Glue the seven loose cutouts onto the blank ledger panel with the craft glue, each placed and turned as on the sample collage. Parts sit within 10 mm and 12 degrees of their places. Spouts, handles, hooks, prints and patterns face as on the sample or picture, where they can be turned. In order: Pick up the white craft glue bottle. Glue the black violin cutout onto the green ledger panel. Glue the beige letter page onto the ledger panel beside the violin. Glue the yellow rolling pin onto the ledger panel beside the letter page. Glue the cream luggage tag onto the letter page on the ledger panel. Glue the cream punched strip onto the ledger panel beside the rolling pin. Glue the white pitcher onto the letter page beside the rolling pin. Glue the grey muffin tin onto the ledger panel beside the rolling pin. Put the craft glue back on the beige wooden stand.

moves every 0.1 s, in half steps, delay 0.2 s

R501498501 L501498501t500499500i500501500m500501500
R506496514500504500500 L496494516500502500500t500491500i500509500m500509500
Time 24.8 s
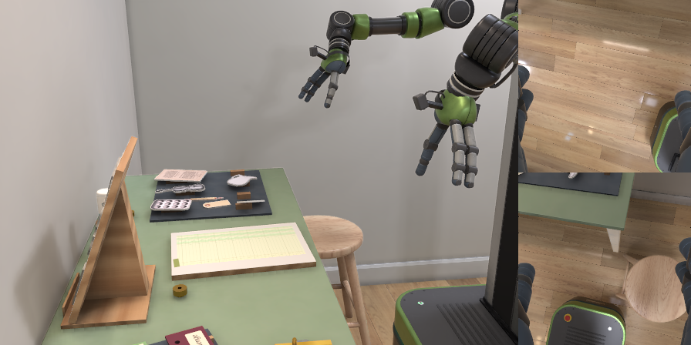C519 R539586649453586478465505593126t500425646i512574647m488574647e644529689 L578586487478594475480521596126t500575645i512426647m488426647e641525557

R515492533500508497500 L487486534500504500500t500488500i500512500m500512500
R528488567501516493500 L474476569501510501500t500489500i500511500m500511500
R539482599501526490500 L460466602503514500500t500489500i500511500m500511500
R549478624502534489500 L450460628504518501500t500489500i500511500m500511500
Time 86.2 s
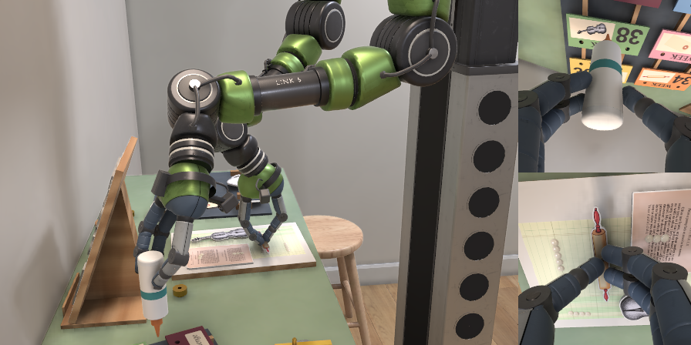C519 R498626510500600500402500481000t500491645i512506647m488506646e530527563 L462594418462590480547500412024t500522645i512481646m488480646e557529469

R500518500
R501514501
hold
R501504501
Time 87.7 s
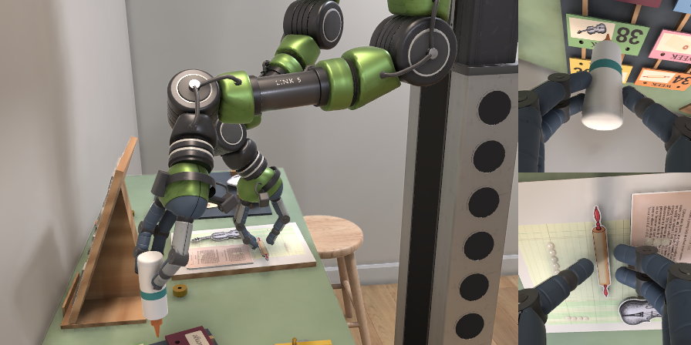C519 R498627510500600500402500481025t500478645i512520646m488520646e529527563 L462594418462590480547500412024t500522645i512481646m488480646e557529468

R467446595484434529500
R462456609487422532500
R458468616496416531500
R455478619507414531500
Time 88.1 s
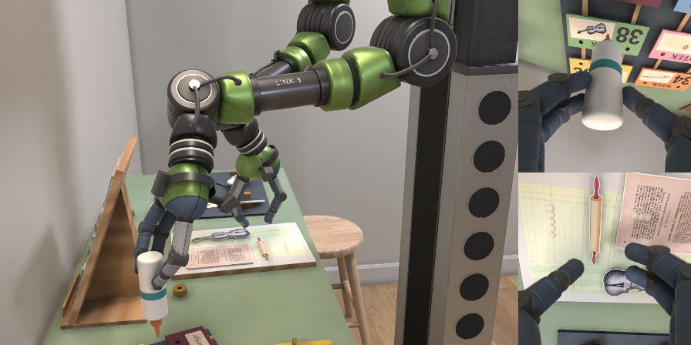C519 R494617518492599493408490462037t500472646i512526647m488526646e538529573 L462594418462590480547500412024t500522645i512481646m488480646e557529469

R452486619515412528500
R451492621525412523500
R451498621529410516500 Lt500486496m500515495
R451502621533410509500
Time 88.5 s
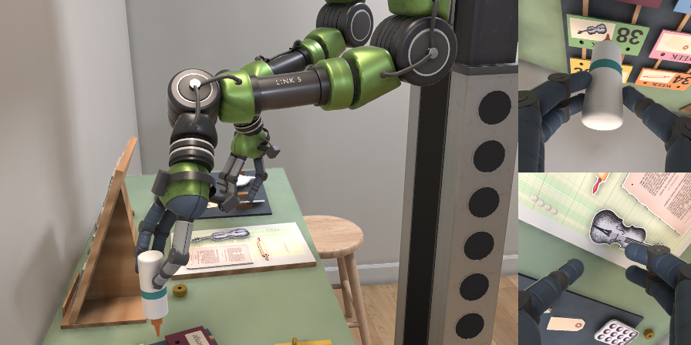C519 R485613538480597485443476421037t500472645i512526647m488527646e551528585 L462593418462590480547500412024t500522645i512481646m488480646e557529468

R451506618532412497500
R452508616532414486500
R453514612527416476500
R456522601523424472500
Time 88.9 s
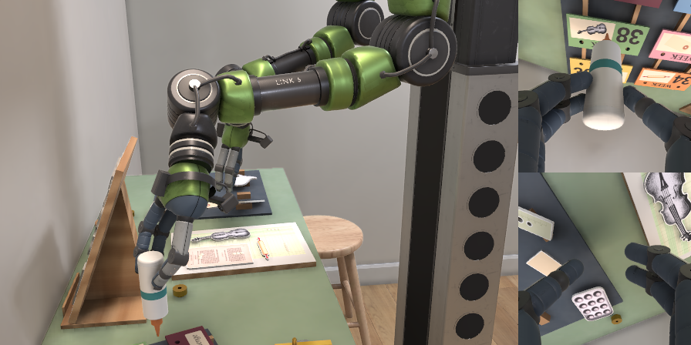C519 R477613557483598491488489401037t500472645i512526647m488527646e555528585 L462593418462590480547500412025t500523645i512481646m488480646e557529468

R469536575518444478500
R481546547511466485500
R494538524505482494500
hold
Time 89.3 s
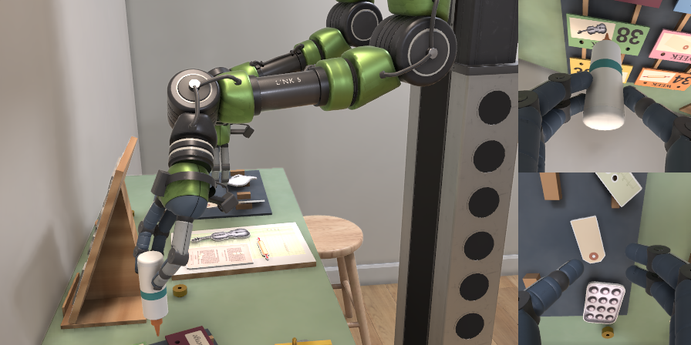C519 R471616571497600498523498403037t500472645i512526647m488527646e553528582 L462594418462590480547500412025t500523645i512481646m488480646e557529468

R502508504
hold
hold
hold
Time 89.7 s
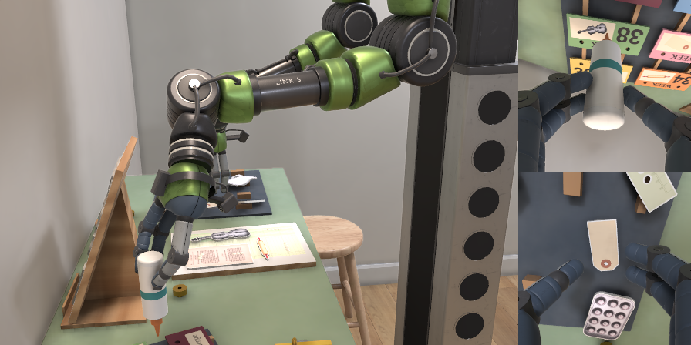C519 R470621574500600500531500405037t500472645i512526647m488527646e551529581 L462594418462590480547500412025t500523645i512481646m488480646e557529468

R501522499
R501544499 Lt500485495i500511496m500513495
R503556500
R501552501
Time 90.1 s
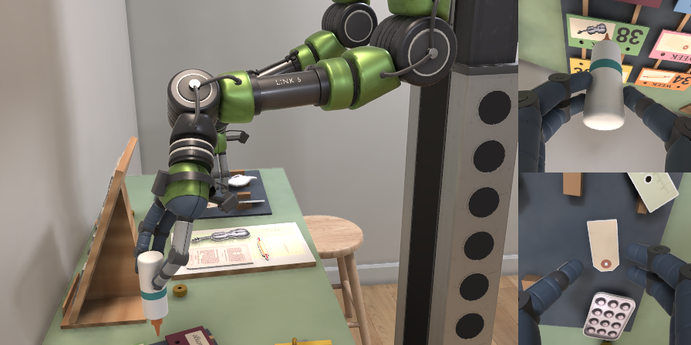C519 R470623574500600500531500405037t500472645i512526647m488527646e549529580 L462594418462590480547500412025t500523645i512481646m488480646e557529468

R501534501
R501518501
hold
hold
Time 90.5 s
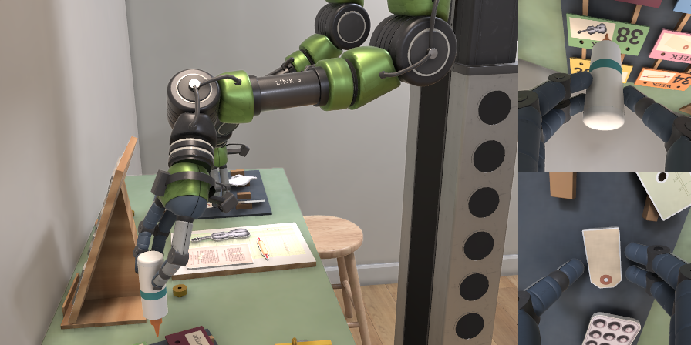C519 R470630574500600500531500405037t500472645i512526647m488527646e546529579 L462594418462590480547500412025t500523645i512481646m488480646e557529468

hold
Rt500504500i500496500m500496500
Rt500505500i500495500
Rt500505500i500495500m500495500
Rt500505500i500495500m500495500
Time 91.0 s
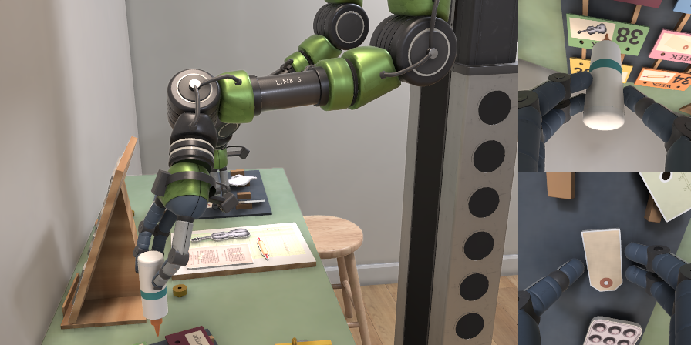C519 R470631574500600500531500405036t500473645i512526647m488526646e546529579 L462594418462590480547500412025t500523645i512481646m488480646e557529468

Rt500505500i500495500m500496500
Rt500505500i500495500m500495500
Rt500501500i500499500m500499500
Rt500505498i500496498m500496499
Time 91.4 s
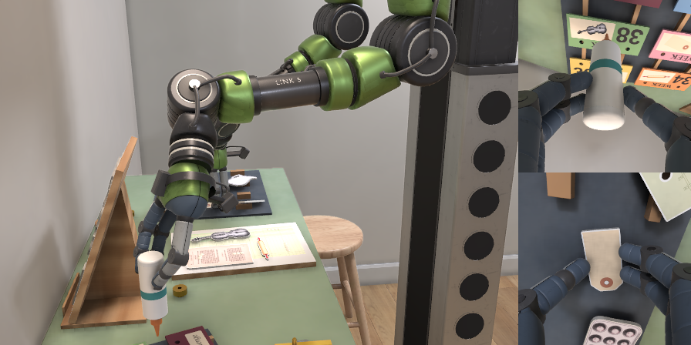C519 R470631574500600500531500405025t500479646i512521647m488521647e546529579 L462594418462590480547500412025t500523645i512481646m488480646e557529468

hold
Rt500506498i500494499m500495499
Rt500505499i500495499
Rt500504499m500496499
Rt500506498i500496499
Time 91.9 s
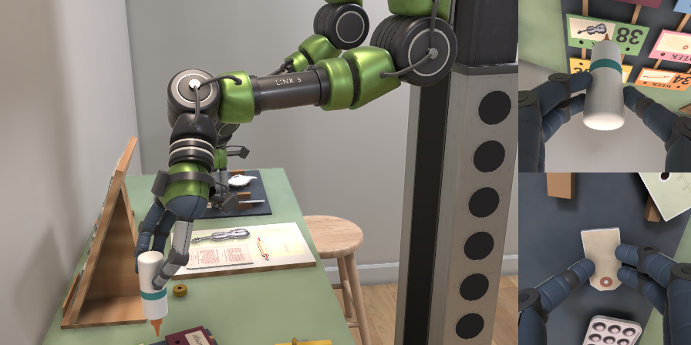C519 R470631574500600500531500405017t500483644i512516646m488517646e546529579 L462594418462590480547500412025t500523645i512481646m488480646e557529468

Ri500495499m500496499
Rt500507497i500494498m500495498
R503500500t500508497m500494498
R503498500
R503484500t500510497i500493498m500493498
R501462501t500511496i500492497
R500436494500498503500i500491497m500492497
R501416484497494506500t500512495m500491496
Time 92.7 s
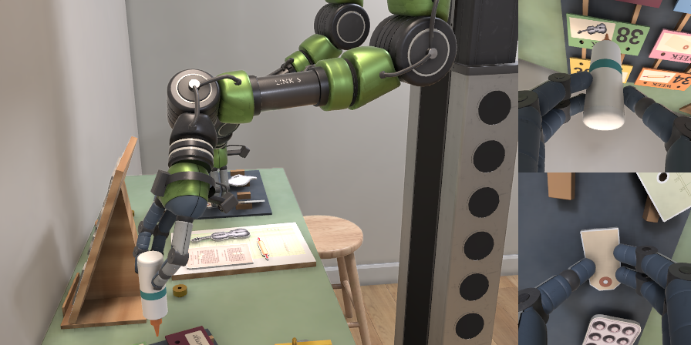C519 R470629574500600500531500405016t500483644i512517646m488517646e547529580 L462594418462590480547500412025t500523645i512481646m488480646e557529468

R502414453496480516500t500513495i500489496m500490496
R502428415493464529500
R501448378493448537500
R500466356493438537500
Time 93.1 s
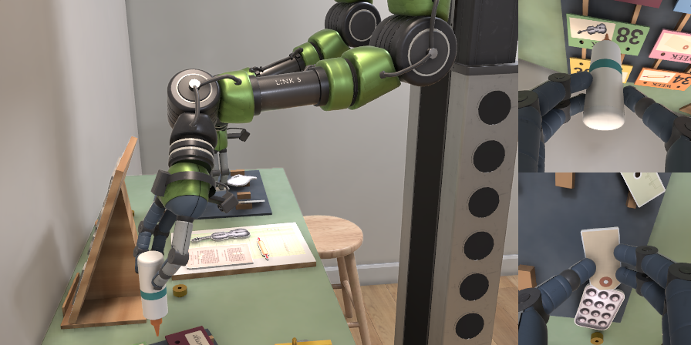C519 R470616567493600498539501408016t500483644i512517646m488517646e555528583 L462594418462590480547500412025t500523645i512481646m488480646e557529468

R499480342494432530500
R498490337497430521500
R496498333500430511500
R495504332506430500500
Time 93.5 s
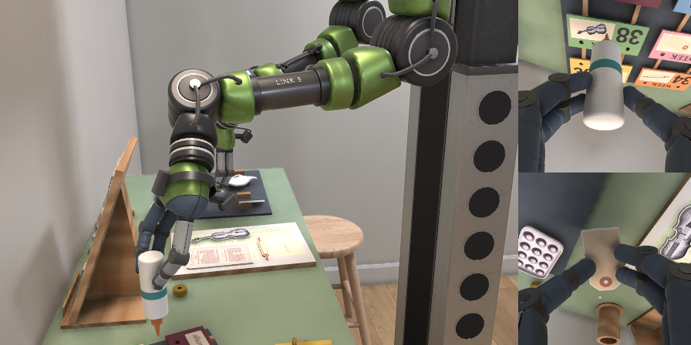C519 R469612547478597491564508424016t500483644i512517646m488517646e556527588 L462593418462590480547500412025t500523645i512481646m488480646e557529468

R494508333515430490500 Lt500484495i500511497
R492514335525432476500 L503498500
R494526353529440472500
R495544381524450471500
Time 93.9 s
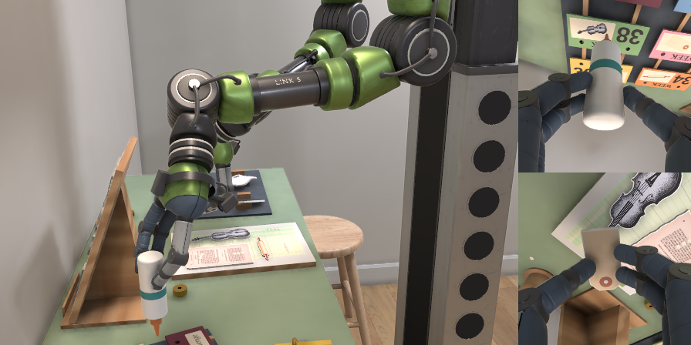C519 R468613517485598490591510459016t500483644i512517646m488517646e543529578 L462593418462590480547500412025t500522645i512481646m488480646e557529468

R497556421518466478500
R498558458
R501546484
R503528497
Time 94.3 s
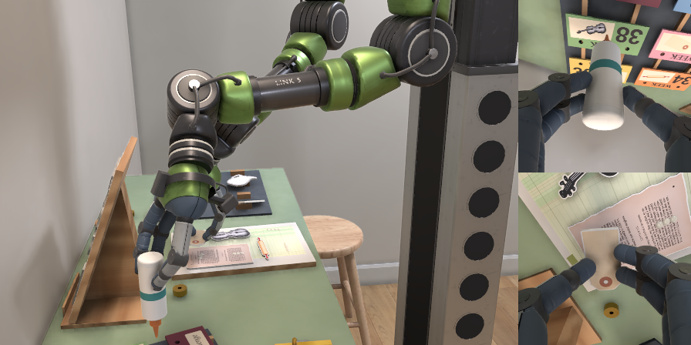C519 R467621501499600500598501481016t500483644i512517646m488517646e530527561 L462594417462590480547500412025t500522645i512481647m488480646e557529469

hold
R503504503
hold
hold
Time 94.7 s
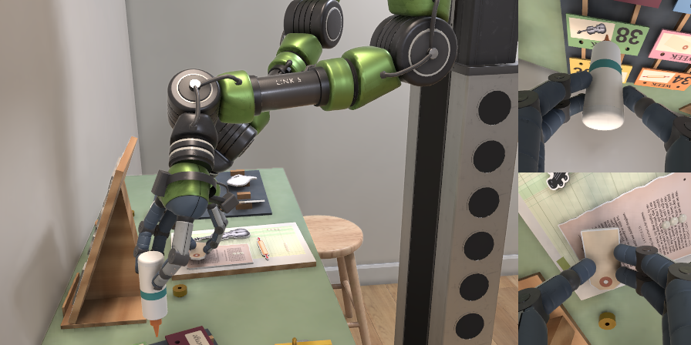C519 R467625500500600500598500482016t500483644i512517646m488517646e528526558 L462593418462590480547500412025t500522645i512481647m488480646e557529469

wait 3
R500500503
hold
hold
R501498501
hold
hold
R503506503
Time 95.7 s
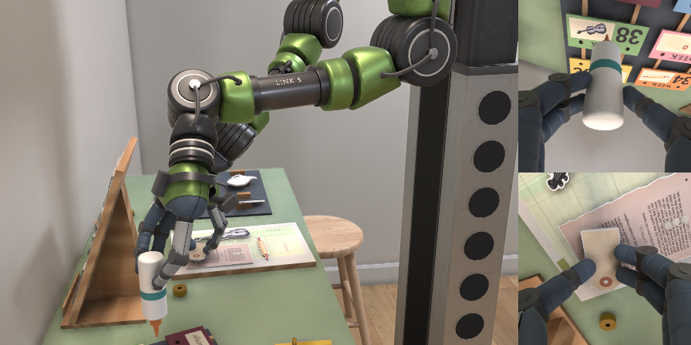C519 R467625500500600500598500482016t500483644i512517646m488517646e528526558 L462594418462590480547500412025t500522645i512481647m488480646e557529469

R503512503
R503514503
R501512501
hold
hold
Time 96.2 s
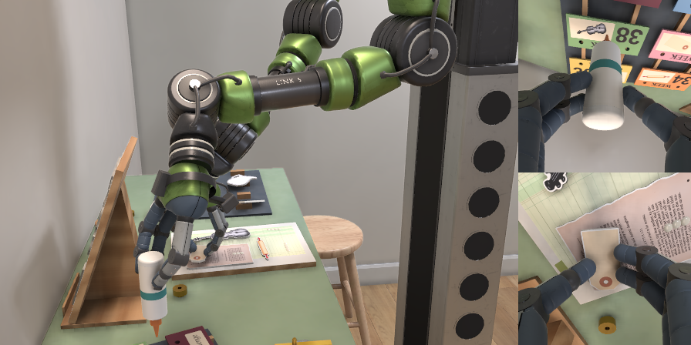C519 R468627501500600500598500482016t500483644i512517646m488517646e528525557 L462594418462590480547500412025t500522645i512481647m488480646e557529469

hold
hold
Rt500512495i500491497m500491497
R501496501t500504498i500497499m500497499
R501494501t500495500i500504500m500504500
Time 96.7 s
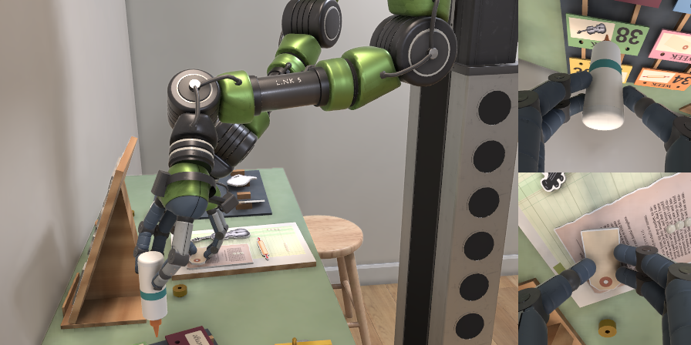C519 R468628501500600500598500482016t500483644i512517646m488517646e527525557 L462594418462590480547500412025t500522645i512481647m488480646e557529469

R501488501t500492501i500506500m500506500
R502470504t500491502i500507501m500507501
R505452513497502503500t500495501m500504500
R516442545489508512500i500502500m500502500
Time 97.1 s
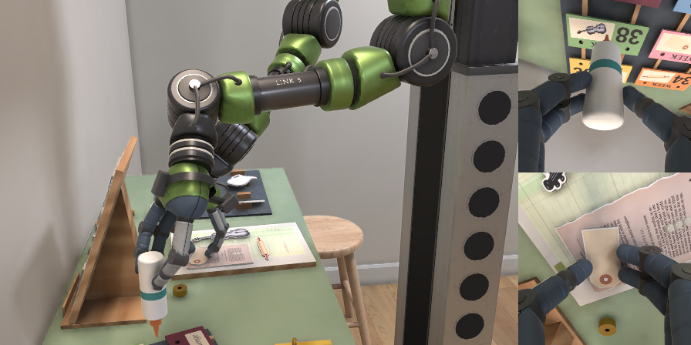C519 R467626501500600500598500482027t500477645i512521646m488522646e528526558 L462594418462590480547500412025t500522645i512481647m488480646e557529469

R529440584480516522500
R540446619474522528500
R548454640473528529500
R550466650478530523500
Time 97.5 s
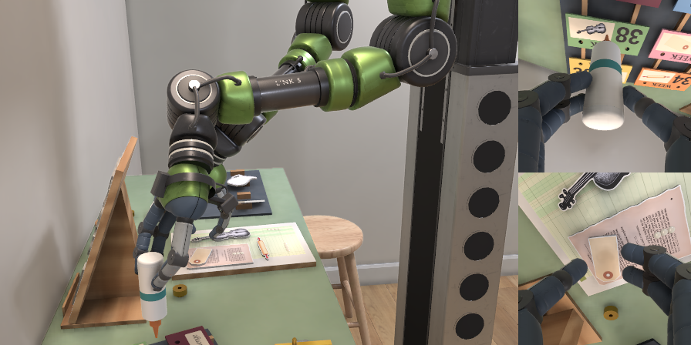C519 R470617510491599492596507475031t500475645i512523646m488524646e540529575 L462594417462590480547500412025t500522645i512481647m488480646e557529469

R550478652486532515500
R548488651492532506500
R547496650493532496500
R544502638490528485500
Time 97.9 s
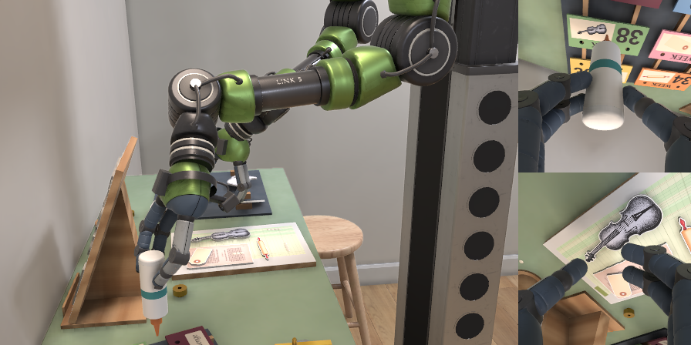C519 R477613531479597485591513460031t500475645i512523646m488524646e553528591 L462593418462590480547500412025t500522645i512481647m488480646e557529469

R542504629484524477500
R537508616479520470500
R534512605475516466500
R528516597472514466500
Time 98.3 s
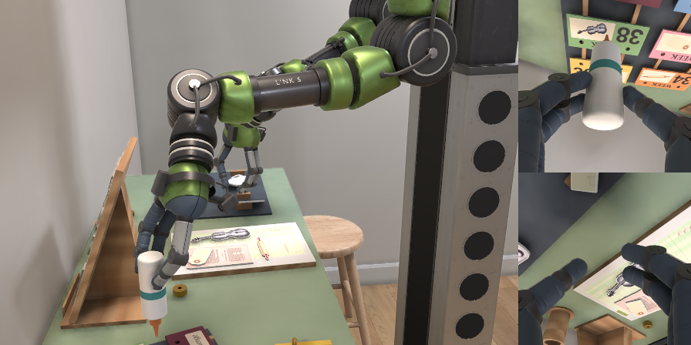C519 R484613554486597481584502446031t500475645i512523646m488524646e570523598 L462593418462590480547500412025t500522645i512481647m488480646e557529468

R520522578475512471500
R511534553482508481500
R505536530
R503528514
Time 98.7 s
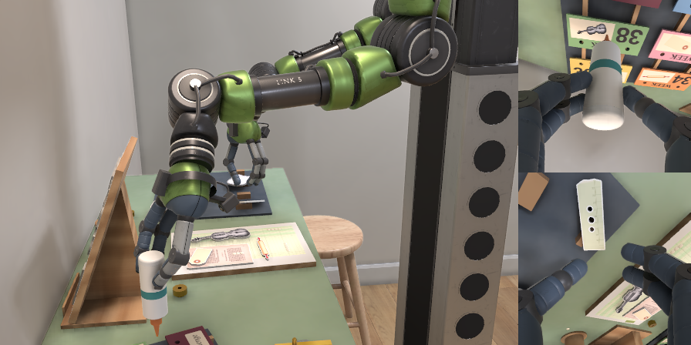C519 R489617569503594466577477441031t500475645i512523646m488524646e578522579 L462593418462590480547500412025t500522645i512481647m488480646e557529468

R503514506
hold
Lt500484494m500512496
hold
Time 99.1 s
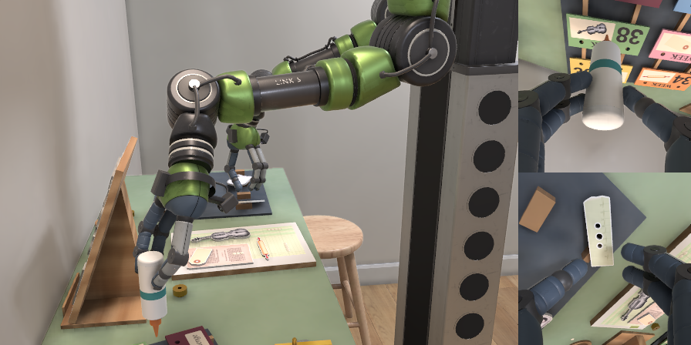C519 R489620570504594465576474441031t500475645i512523646m488524646e576523577 L462593418462590480547500412025t500522645i512481647m488480646e557529468

hold
hold
R497512497497502500500
R495526493496502502500
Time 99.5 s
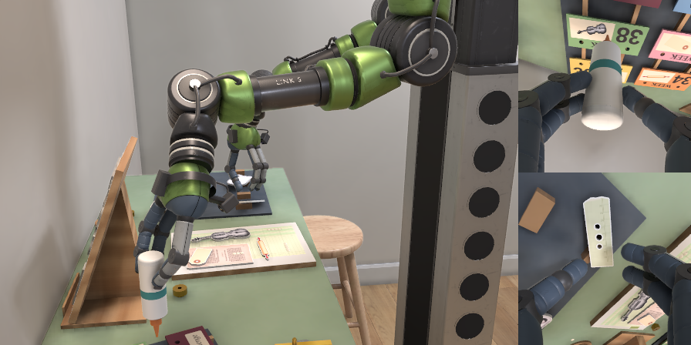C519 R489621570504594465576475441031t500475645i512523646m488524646e576523577 L462594418462590480547500412024t500522645i512480647m488479646e557529468

R495534490496502502500
R498532487
R501522490
hold
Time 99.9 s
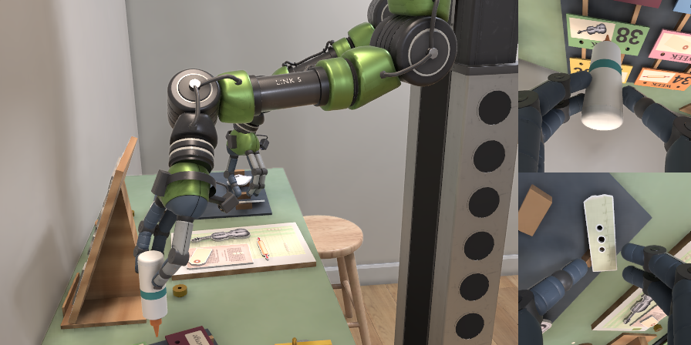C519 R488624569504593463576474441031t500475645i512523646m488524646e574524577 L462593418462590480547500412024t500522645i512480647m488479646e557529468

R501504499
hold
R501500501
hold
Rt500505500i500496500m500496500
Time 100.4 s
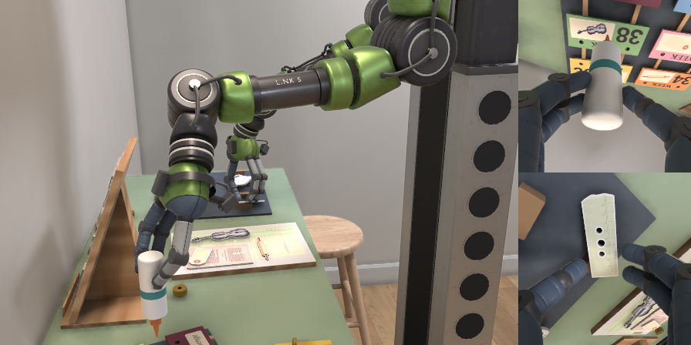C519 R488627568503593463576474440031t500475645i512523646m488524646e573524578 L462593418462590480547500412024t500522645i512480647m488479646e557529468

hold
Rt500505500i500496500
Rt500505500i500496500m500496500
Rt500505500i500496500m500496500
Rt500505500i500496500m500496500
Rt500505500i500496500m500496500
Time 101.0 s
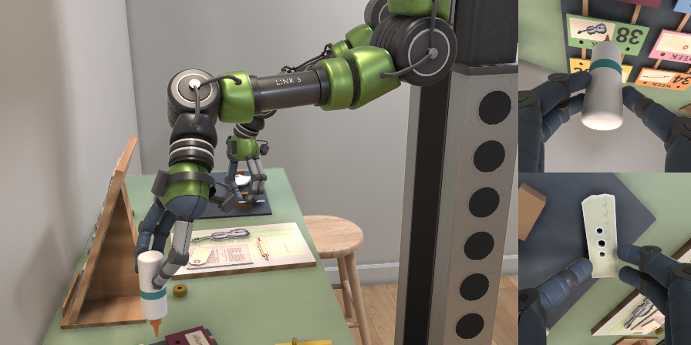C519 R488627568503593463576474440021t500481645i512519646m488520646e573524578 L462593418462590480547500412024t500522645i512480647m488479646e557529468

Rt500505500i500496500m500496500
Rt500499500i500501500m500496500
Rt500499500i500500499m500496501
Rm500496501
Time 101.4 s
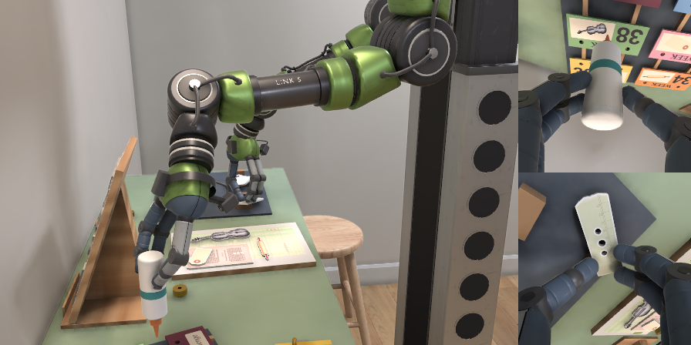C519 R488627568503593463576474440012t500486646i512516647m488515646e573524578 L462593418462590480547500412024t500522645i512480647m488479646e557529468

Rm500495500
Rm500494499
Ri500501501m500494500
Rt500504499i500498500m500498499
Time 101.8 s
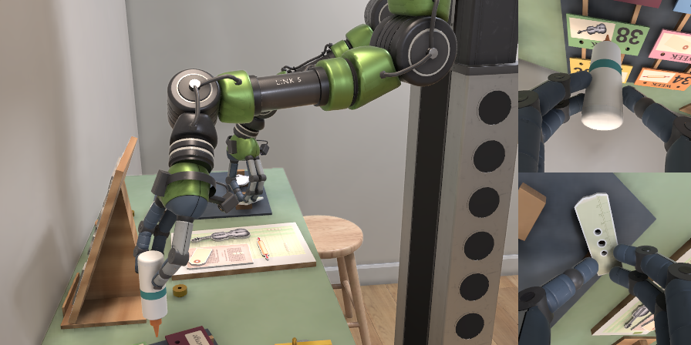C519 R488627568503593463576474440010t500486646i512516646m488510647e573524578 L462594418462590480547500412024t500522645i512480647m488479646e557529468

Rt500510496i500493498m500495497
Rt500516493i500488496m500490495
Rt500514494i500489496
Ri500492497m500492497
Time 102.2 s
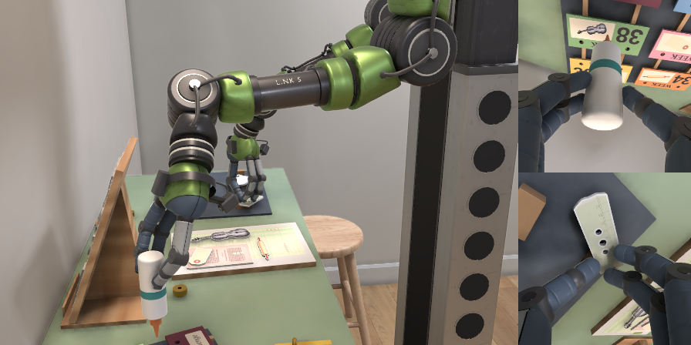C519 R488627568503593463576474440000t500492643i512513646m488504645e573524578 L462594418462590480547500412024t500522645i512480647m488479646e557529468

Rt500497504i500501503m500501502
Rm500501502
Rt500498503i500501503
Rt500501501i500498501
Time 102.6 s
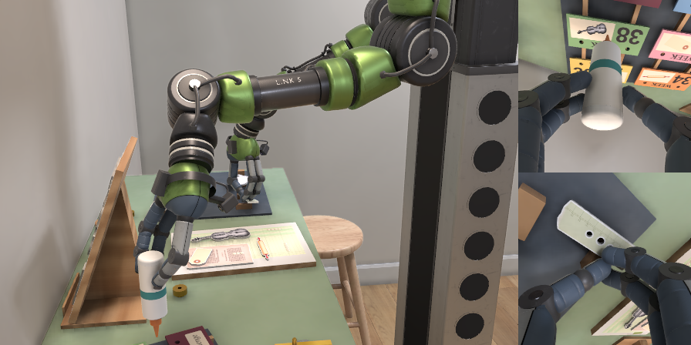C519 R488627568503593463576474440000t500495643i512507645m488504646e573524578 L462593418462590480547500412024t500522645i512480647m488479646e557529468

Ri500497501
Rt500503499i500499500m500497499
Rt500509495i500494497m500492496
Rt500504498i500498499m500496498 Li500513495
Rt500502499i500499500m500498499
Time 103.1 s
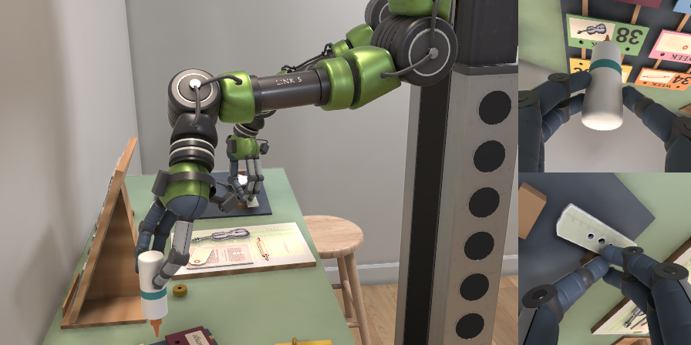C519 R488626568503593463576474440000t500495645i512506646m488504647e573524578 L462593418462590480547500412024t500522645i512480647m488479646e557529468

Rt500501500
R501498501t500496501i500504501m500503500
R501490501500502500500t500487501i500511501m500512500
R501474501500504500500t500481501i500516501m500518500
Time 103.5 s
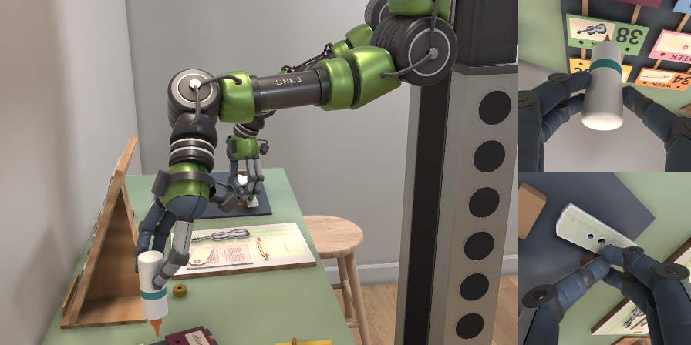C519 R488626568503593463576474440000t500496645i512506646m488504646e573524578 L462593418462590480547500412024t500522645i512481647m488479646e557529468

R501458501500512497500t500484500i500514500m500517500
R504458501502530489500i500509500
R507468504502550480500t500496500m500505500
R506480505505566474500
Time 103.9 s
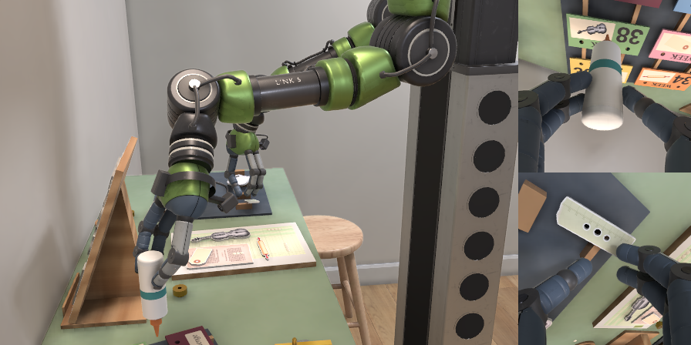C519 R488621568503593463571472436027t500477645i512521646m488521646e575523579 L462593418462590480547500412024t500522645i512481647m488479646e557529468

R503490508505576472500
R503494508506580470500
R505496510506582470500
R505498507506582470500
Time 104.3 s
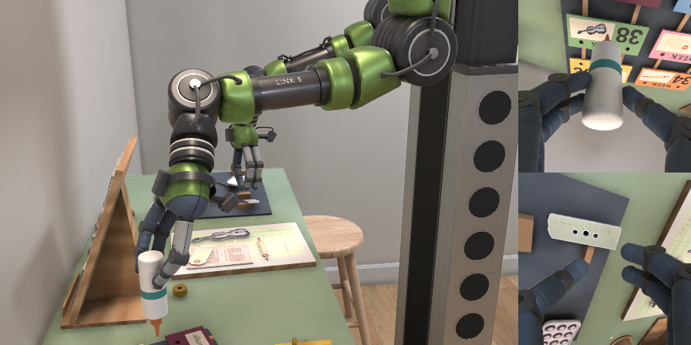C519 R489619569503593464537466414030t500476646i512523647m488523646e572524581 L462593418462590480547500412024t500522645i512481647m488479646e557529468

R506498508506582470500
R506498508504582469500
R506498508504582469500
R506500508504582469500
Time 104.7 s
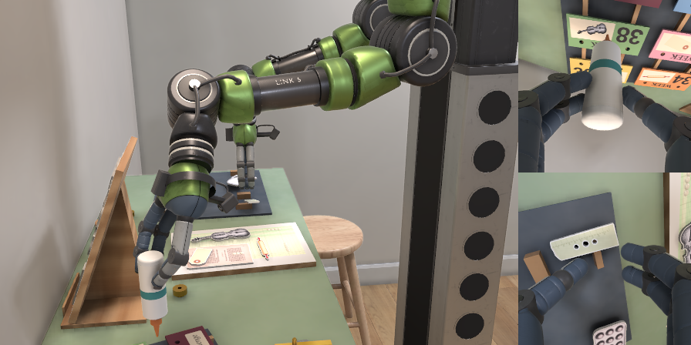C519 R489619570502594466488466407030t500476646i512523647m488523646e565526580 L462593418462590480547500412024t500522645i512481647m488479646e557529468

R505500507506582470500
R506502508505582472500
R506502508505582472500
R507506507505582472500
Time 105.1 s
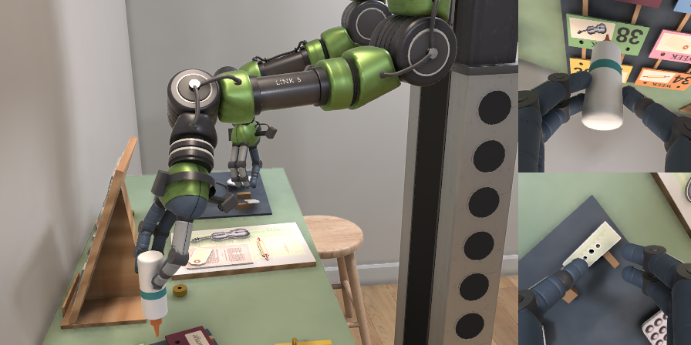C519 R490619571502594467443474422030t500476646i512523647m488523646e558528579 L462594418462590480547500412024t500522645i512481647m488479646e557529468

R507508507505582472500
R506508508503580473500
R506508508503576473500
R505508507503562479500
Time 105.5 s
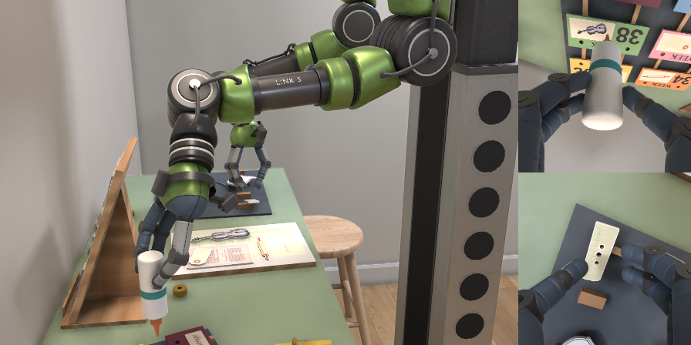C519 R491620573502595468411487457030t500476646i512523647m488523646e553529578 L462593418462590480547500412024t500522645i512481647m488479646e557529468

R504506504502546483500
R503504503501528490500
hold
hold
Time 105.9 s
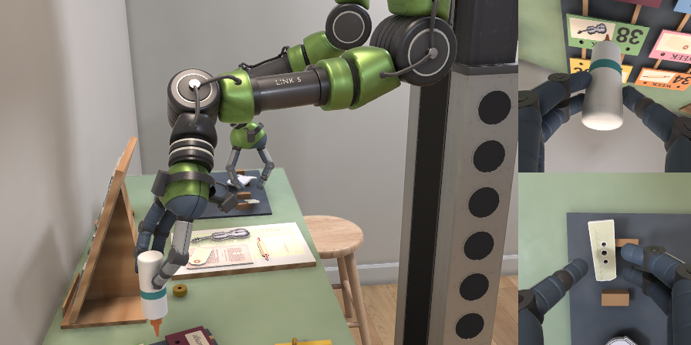C519 R491621573502595469401498485030t500476646i512523647m488523646e549529577 L462593418462590480547500412024t500522645i512481647m488479646e557529468

hold
hold
R501514499500492500500
R501528499500486500500
R501536496501486499500
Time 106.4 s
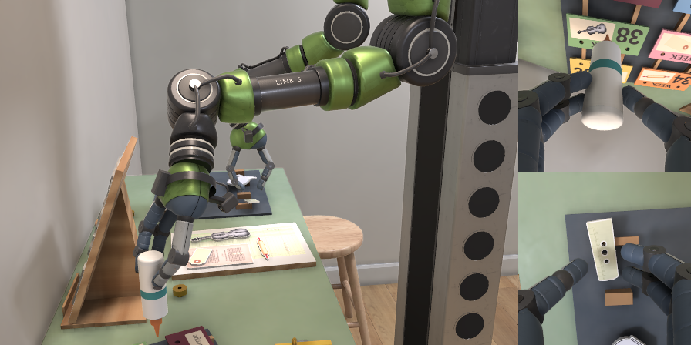C519 R491621574503595469401498487030t500476646i512523647m488523646e548529577 L462593418462590480547500412024t500522645i512481647m488479646e557529468

R503536494
R501526493
hold
hold
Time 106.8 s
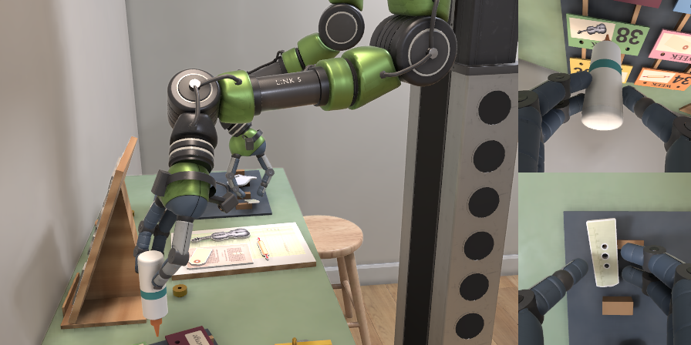C519 R491626573505595470402499481030t500476646i512523647m488523646e545529578 L462593418462590480547500412024t500522645i512481647m488479646e557529468

R503500500
hold
hold
Rt500505500i500495500m500496500
hold
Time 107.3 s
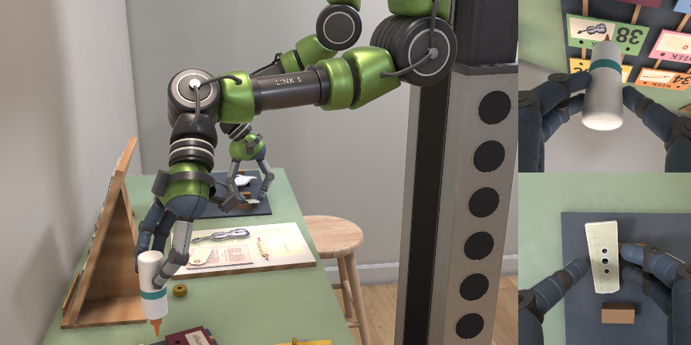C519 R491628572505595470402499480030t500476646i512523647m488523646e544529578 L462593418462590480547500412024t500522645i512481647m488479646e557529468

Rt500505500i500495500m500496500
Rt500505500i500495500m500496500
Rt500505500i500495500m500496500
Rt500505500i500495500m500496500
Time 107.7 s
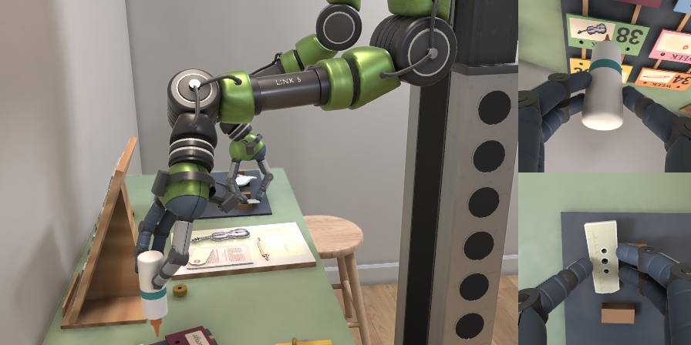C519 R491628572505595470402499480019t500482646i512518647m488519646e544529578 L462593418462590480547500412024t500522645i512481647m488479646e557529468

Rt500500499i500501500m500499500
Rt500505498i500496499m500497499
Ri500496498
Rt500505499m500497499
